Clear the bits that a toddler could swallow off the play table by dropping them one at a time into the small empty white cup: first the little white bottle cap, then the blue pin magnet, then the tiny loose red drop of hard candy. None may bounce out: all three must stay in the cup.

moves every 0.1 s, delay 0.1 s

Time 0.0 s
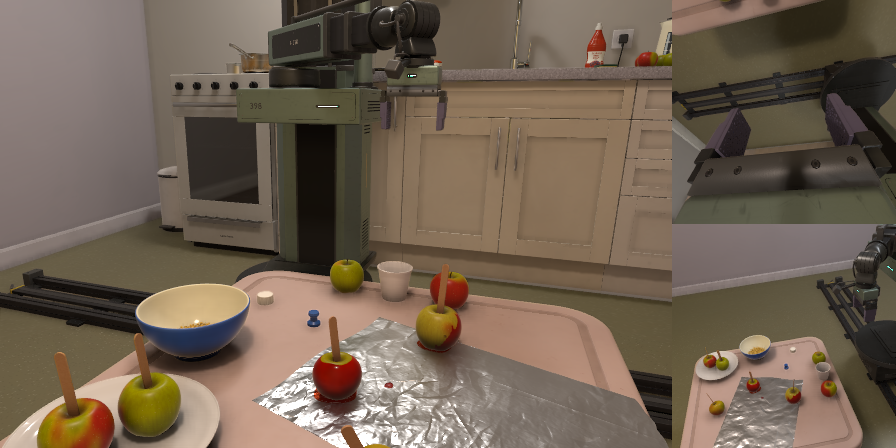C515 R536515484500600500405500533094e523466505

hold
B500502495
B500507484
B500514469
B500521454
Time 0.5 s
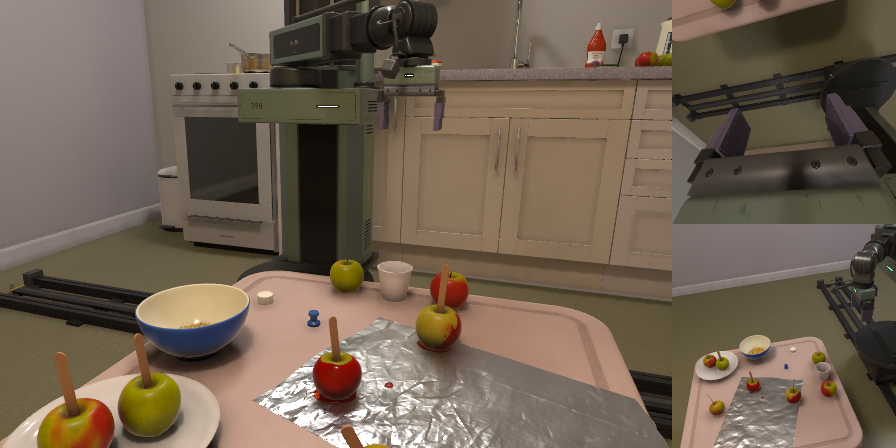C515 R534515482500600500407500536094e522466504

B499526442
B497528435
B496530432
B495530433
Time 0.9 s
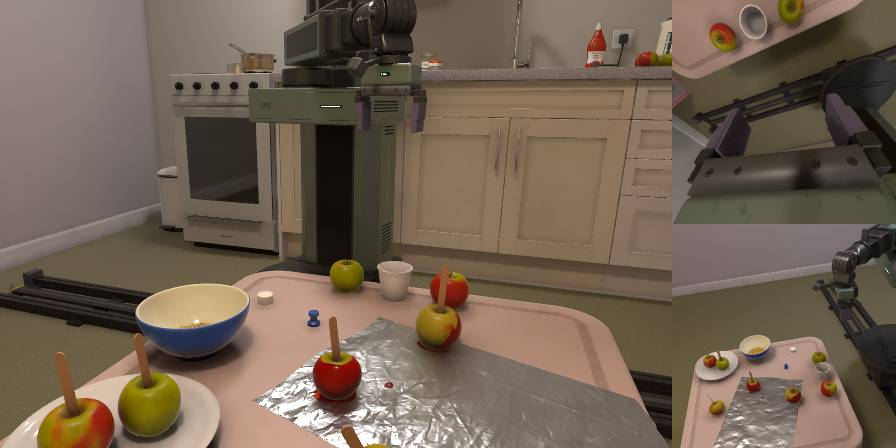C515 R522515469501600500415500552094e515466494

B493527437
B493522446
B494517457
B495511471
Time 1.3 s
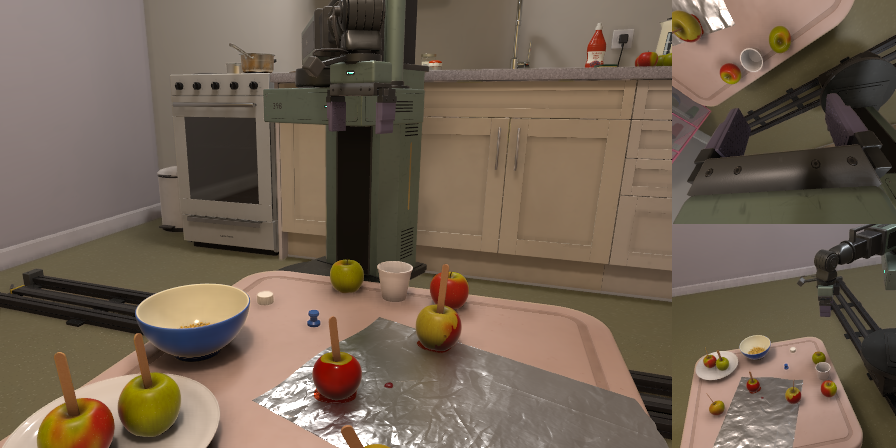C515 R509515461501600500426500567094e506466486

B498505487
hold
hold
hold
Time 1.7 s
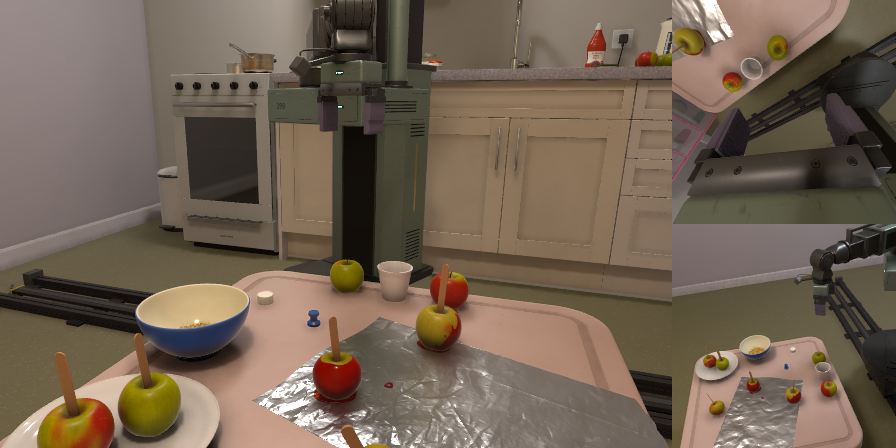C515 R506515460501600500428500569094e503466485

hold
R491500495500500500460
R481500490500500500460
R470500484500500500460
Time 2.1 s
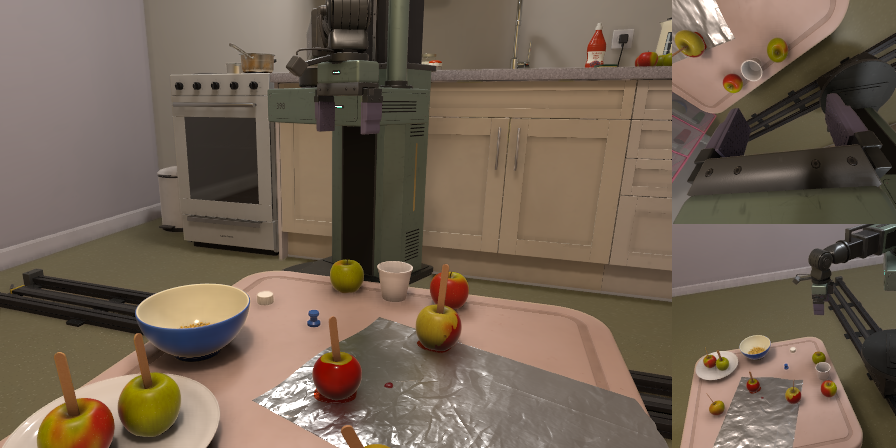C515 R503515459501600500428500569094e502466484

R462500480
R456500477500500500470
R455500476
R458500477
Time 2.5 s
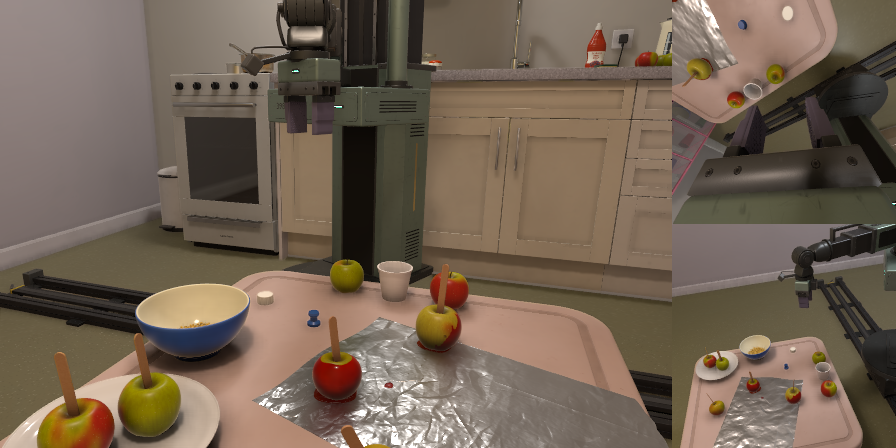C515 R486515450501600500428501569050e489466476

R462500480
R470500484
R480500489
R488500494
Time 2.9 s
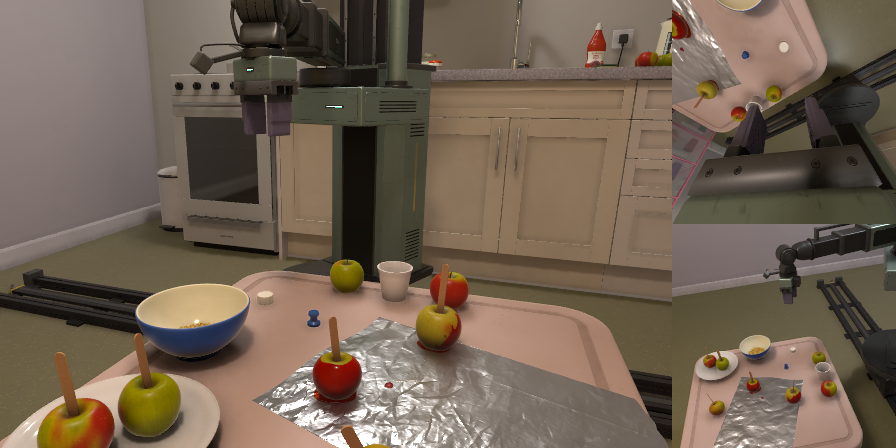C515 R471515441501600500428501569050e475466466

R494500497
hold
hold
R500500500
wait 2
